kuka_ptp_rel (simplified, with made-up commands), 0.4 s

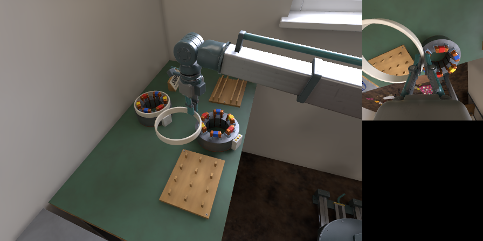R joints 4 97 180 180 0 -97 17, 865 -50 149, 1 0 -100, -35 -94 0, 6. Torso joints 581. Base. Camera 664 434 620, 33 -63 -70, -92 -38 -9

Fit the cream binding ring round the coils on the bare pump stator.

PTP_REL {A1 5.58, A2 0.57, A3 -29.7, A4 -29.7, A5 0.05, A6 -0.50, A7 -6.25}
GRIP(0.2)
